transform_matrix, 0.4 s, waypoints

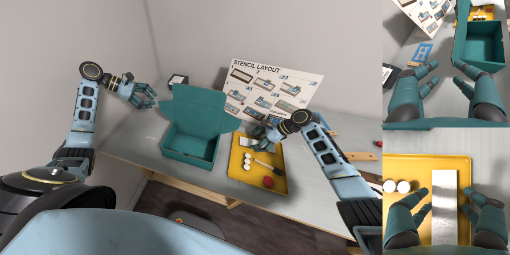R 553 -162 28, -3 48 -88, 100 5 -1, 64, tips 19 -40 131, 19 40 131, -19 40 131, -19 -40 131. L 500 342 198, 35 -72 -61, -94 -27 -22, 27, tips 19 22 131, 19 -22 131, -19 -22 131, -19 22 131. Base. Camera 126 25 568, 59 20 -78, 32 -95 0
right matrix: -0.040 0.999 -0.029 0.553 0.876 0.049 0.480 -0.162 0.481 -0.006 -0.877 0.028; gripper: 0.064; thumb: 0.019 -0.040 0.131; index: 0.019 0.040 0.131; middle: -0.019 0.040 0.131; ring: -0.019 -0.040 0.131
left matrix: 0.004 -0.938 0.346 0.500 -0.645 -0.267 -0.716 0.342 0.764 -0.220 -0.607 0.198; gripper: 0.027; thumb: 0.019 0.022 0.131; index: 0.019 -0.022 0.131; middle: -0.019 -0.022 0.131; ring: -0.019 0.022 0.131
base: 0.000 0.000 0.000

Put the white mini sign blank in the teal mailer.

right matrix: -0.040 0.999 -0.026 0.553 0.877 0.048 0.478 -0.162 0.479 -0.004 -0.878 0.017
left matrix: 0.004 -0.938 0.346 0.499 -0.645 -0.267 -0.716 0.342 0.764 -0.221 -0.606 0.198; gripper: 0.028; thumb: 0.019 0.021 0.131
